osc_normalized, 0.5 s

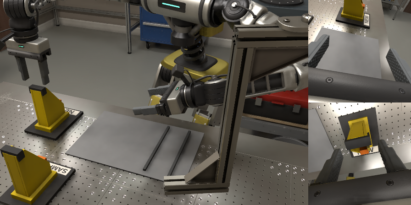R 572 -136 993, 0 0 -100, 34 -94 0, 62. L 404 146 949, 32 -89 -34, -94 -34 0, 100. Base. Camera 959 661 1422, -64 -55 -53, -66 75 0

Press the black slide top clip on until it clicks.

[-0.352, -0.439, 0.285, 0.000, 0.000, 0.000, -0.13, 0.000, 0.000, 0.000, 0.000, 0.000, 0.000, -0.82, 0.000, 0.000, 0.000]
